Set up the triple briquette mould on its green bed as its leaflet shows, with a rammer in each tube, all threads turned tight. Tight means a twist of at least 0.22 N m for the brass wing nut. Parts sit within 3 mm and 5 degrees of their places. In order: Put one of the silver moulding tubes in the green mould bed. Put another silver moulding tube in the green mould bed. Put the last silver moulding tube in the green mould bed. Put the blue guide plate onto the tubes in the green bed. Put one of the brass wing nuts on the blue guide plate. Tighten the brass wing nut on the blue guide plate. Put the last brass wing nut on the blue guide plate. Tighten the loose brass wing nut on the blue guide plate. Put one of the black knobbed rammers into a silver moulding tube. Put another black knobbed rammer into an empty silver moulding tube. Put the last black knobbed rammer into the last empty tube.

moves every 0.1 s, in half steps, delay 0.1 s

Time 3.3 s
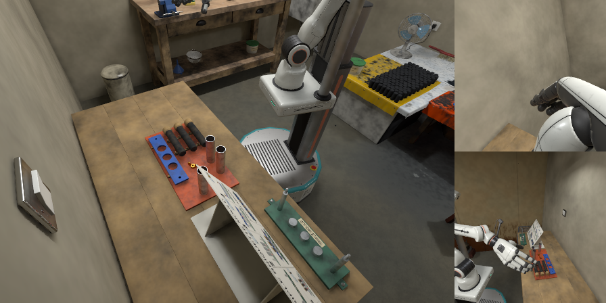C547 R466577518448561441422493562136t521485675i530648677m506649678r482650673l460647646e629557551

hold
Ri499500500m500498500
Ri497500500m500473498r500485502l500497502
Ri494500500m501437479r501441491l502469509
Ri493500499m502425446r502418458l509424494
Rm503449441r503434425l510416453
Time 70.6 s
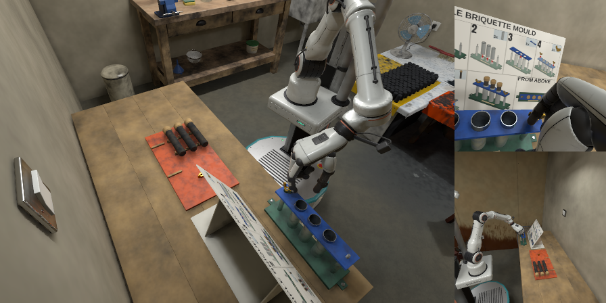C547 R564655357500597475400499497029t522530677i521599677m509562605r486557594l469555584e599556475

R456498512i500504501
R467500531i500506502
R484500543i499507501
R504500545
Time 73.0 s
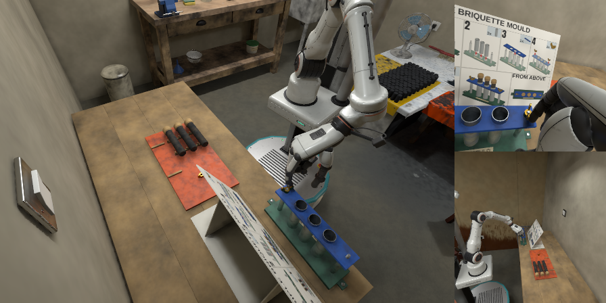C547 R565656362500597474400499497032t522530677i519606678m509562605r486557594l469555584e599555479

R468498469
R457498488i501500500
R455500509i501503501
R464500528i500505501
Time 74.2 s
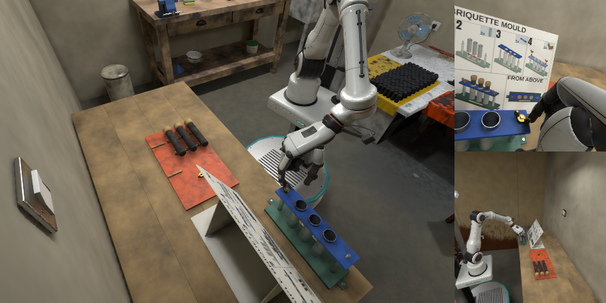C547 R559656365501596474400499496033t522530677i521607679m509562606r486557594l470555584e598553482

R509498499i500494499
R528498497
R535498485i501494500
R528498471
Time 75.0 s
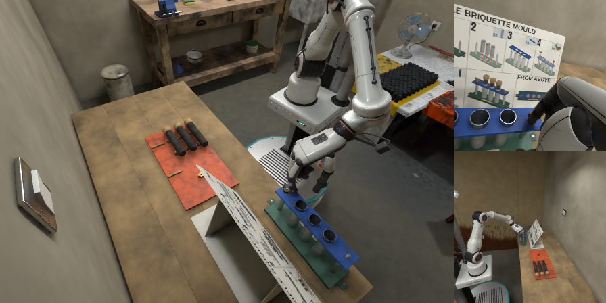C547 R565656357500597474400500497028t522530677i521598677m509562605r486557594l470555584e599556475

R463500504i500503501
R467500516i500506502
R479500524i499507502
R488500528i499507501
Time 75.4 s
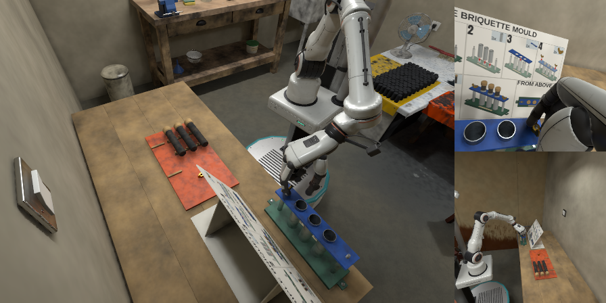C547 R558656356501597474400500496028t522530677i522597678m509562605r486557594l470555584e597557475

R494500530
R501500529i499504500
R507498525i498502500
R510498522
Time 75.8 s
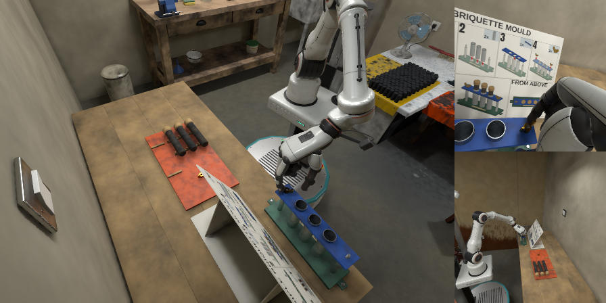C547 R556656361501596474400500495032t522530677i522605679m509562606r486557594l470555584e597555479

R511500520i498498499
R512500518i498495499
R511500516i498492499
Ri498489498
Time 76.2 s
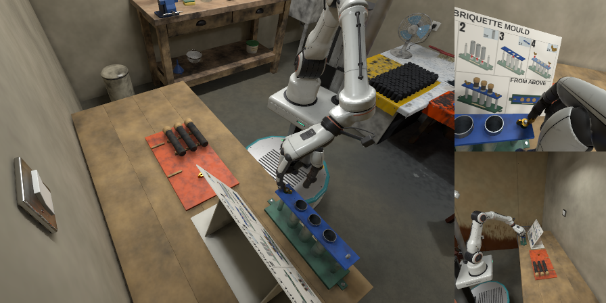C547 R558656363501596473400499495035t522530677i522611679m509562606r486557594l470555584e597554481

Ri498486498
Ri498485498
Ri498483498
Ri498482497
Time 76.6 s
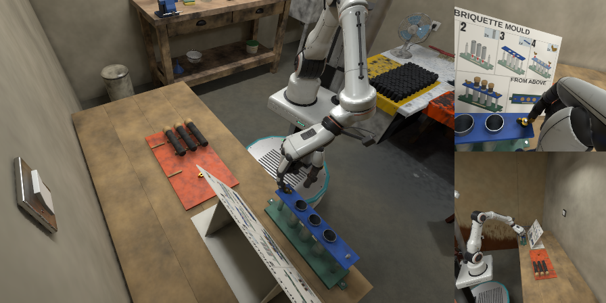C547 R559656363501596473400499494035t522530677i522612679m509562606r486557594l470555584e597554481

R507500514i499480497
R509500515i499479497
Ri500478496
Ri500477496
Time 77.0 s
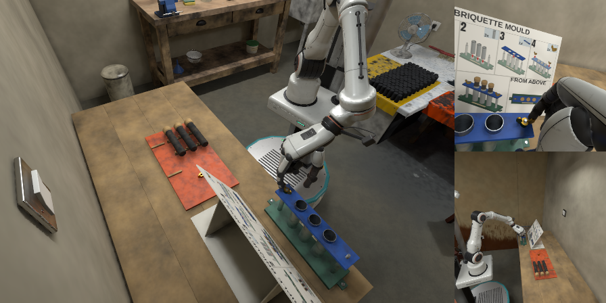C547 R559656363501596473400499494035t522530677i521610679m509562605r486557594l470555584e597554481

Ri500475495
Ri501474495
R502496512i501473495
R490486509i501472495
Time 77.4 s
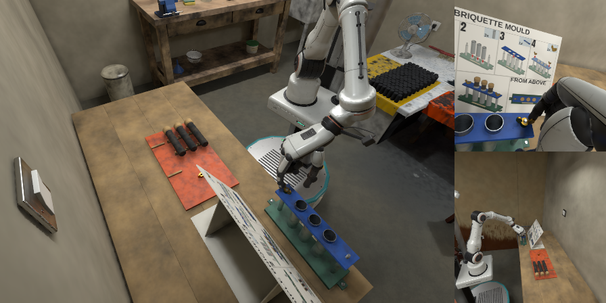C547 R558656363501596473400499494034t522530677i521609678m509562605r486557594l470555584e597554482

R484466511i501473494
R491434522i502477494
R482428531502496496500
R448460534506482492500i499507502
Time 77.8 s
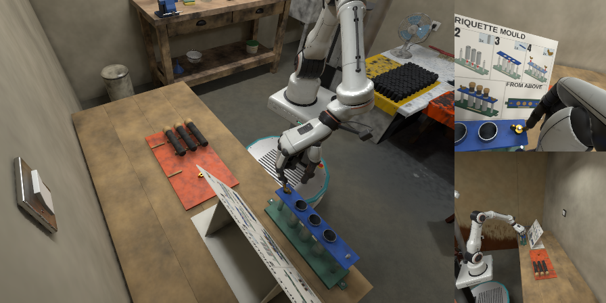C547 R556649365501597474400500495022t522530677i523585674m509561605r486557594l470555584e597552485

R419492537509474489500i498518505
R413506536508472491500i499518504
R416510534506472492500i499511502
R421512531503472493500
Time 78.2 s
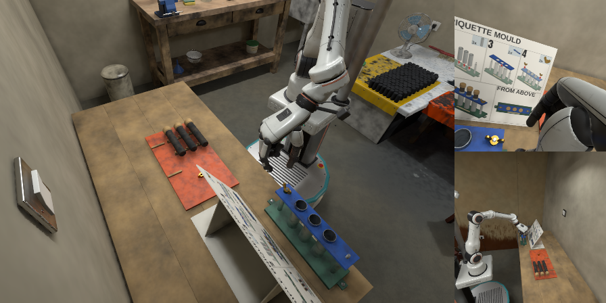C547 R542645372512597481403507478028t522530677i522598677m509562606r486557594l470555584e593550491

R424512530502474496500
R428514530501476498500
R433514530501478498500
R433514530499480497500
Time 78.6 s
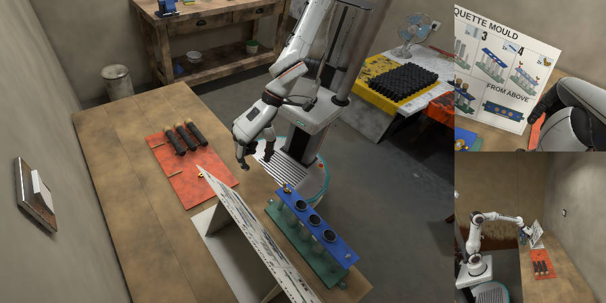C547 R526649378520597487410513459031t522530677i521602678m509562606r486557594l470555584e587551492

R435514529498480499500
R435516529497480501500
R439516526497482501500
R441518527497482503500
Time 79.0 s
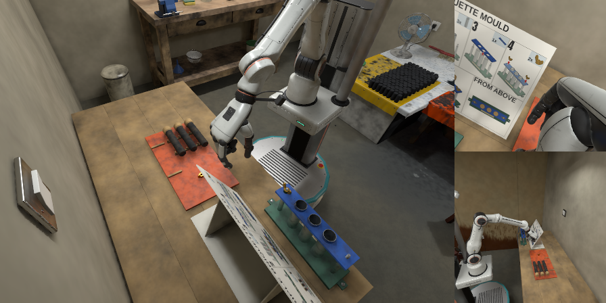C547 R512652384523597491418514445031t522530677i521603678m509562606r486557594l470555584e581553490

R440518524495480502500
R440518524495480502500
R442520523495482502500
R442520523492482503500
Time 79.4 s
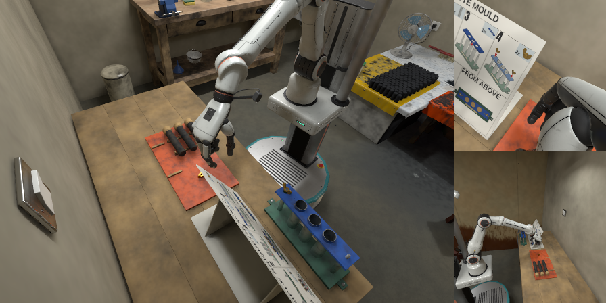C547 R498657389523597492427512432031t522530677i521603678m509562606r486557594l469555584e573555489

R441522525492480503500
R441522527492480503500
R443526526489480504500
R447536523488480503500
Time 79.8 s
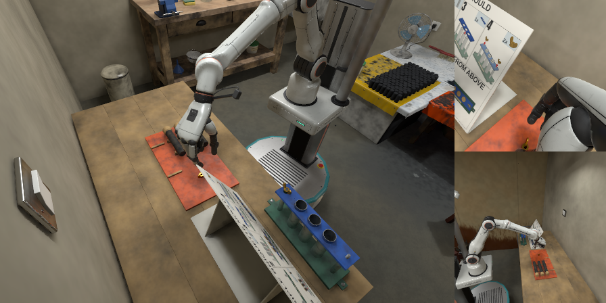C547 R485662394523597491439507421031t522530677i521603678m509562606r486557594l470555584e563560487

R461546516488486503500
R488556503493494501500
R507550499497498501500
R510524498
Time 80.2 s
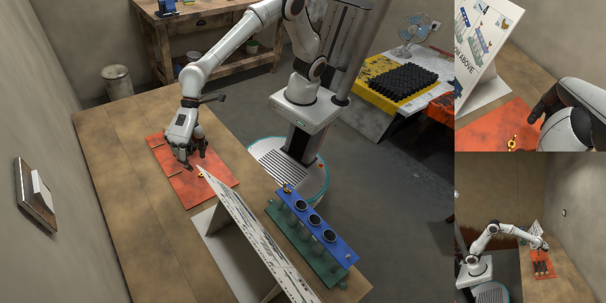C547 R477672396522597487448500415031t522530677i521603678m509562606r486557594l469555584e554566486

hold
R502496501
hold
hold
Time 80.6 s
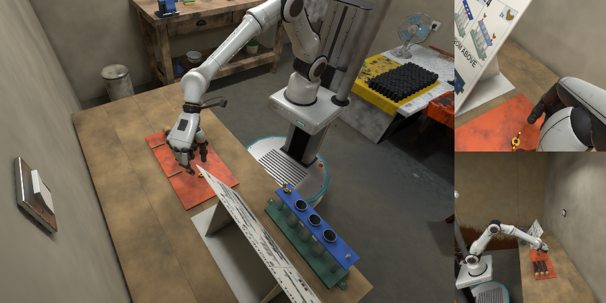C547 R478675396522597486448500415031t522530677i521603678m509562606r486557594l470555584e553566485

hold
R502500501
hold
R502498501
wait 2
R507522499
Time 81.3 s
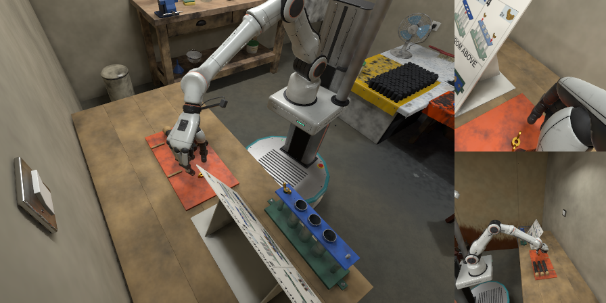C547 R478675396522597486448500415031t522530677i521603678m509562606r486557594l470555584e553566485

R511544494
R511548494
R511536496
R506518501499500502500
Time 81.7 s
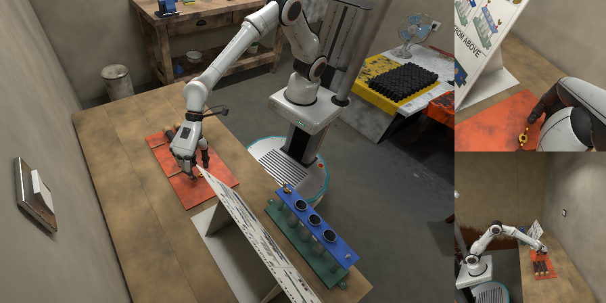C547 R480684394522597487448500415031t522530677i521603678m509562606r486557594l470555584e552568483

hold
hold
hold
R502498501t500506500i500497500
Rt500508500i500495500
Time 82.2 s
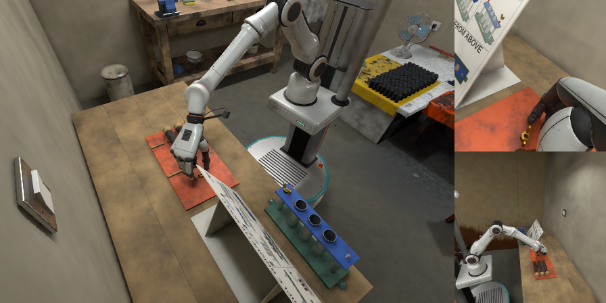C547 R480685394521597486448499415030t522530677i521602678m509562606r486557594l470555584e551569483

Ri500495500
Rt500506500i500494500
Rt499500500i500494500
Rt500506498i501493498m500500499r500501499l501500499
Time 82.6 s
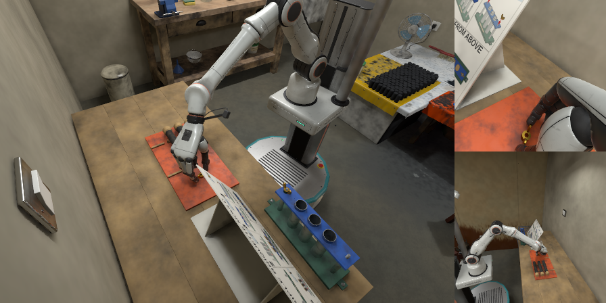C547 R480685394521597486448499415021t522538677i521598679m509562605r486557594l470555584e551569483

Rt501514496i502487496m500500496r500500496l501501497
Rt502521494i502483495m500499495r500500496l501501496
Rm500500495r500500496l501501496
Rm500500495r500500496l501501496
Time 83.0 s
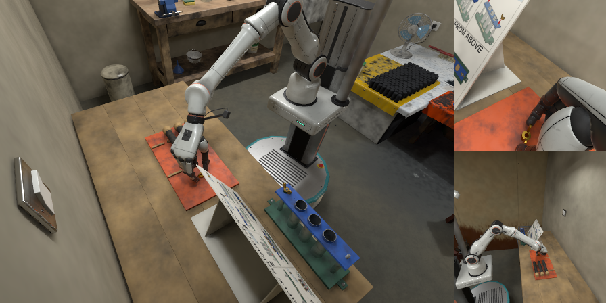C547 R480685394521597486448499415018t522539676i522596678m509561601r486557590l470556581e551569483

Rm500500496r500500496
Rm500500496r500501496l500501497
Rm500500496r500501496l500501497
R500494500m500500496r499501496l500501497
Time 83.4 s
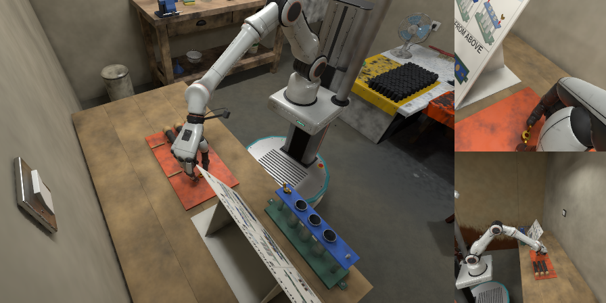C547 R480685394521597486448499415018t522539676i521596678m510562595r486557585l470558576e551569483

R499470502m500500496r499501496l500501497
R504442502500498500500
R522424501501496498500m500502498r500502498l500501498
R543422497502494494500
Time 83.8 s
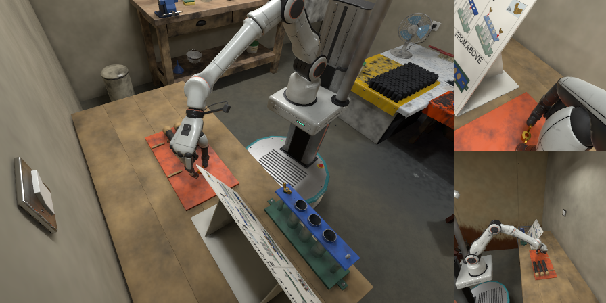C547 R481677394522597486449499414018t522539676i521596678m510562591r486558581l469559573e553567484

R565426491504490491500
R580436486505488489500t501518496m500501499r499502499
R588448477505488489500
R589454466502488490500
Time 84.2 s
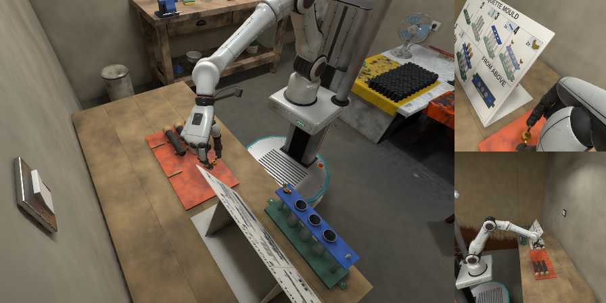C547 R496662392528596490455504411020t522539676i521596678m510564589r486561579l469560572e562560487

R586464452501488492500
R583470440499490491500
R576476430499492493500
R567480424498492495500
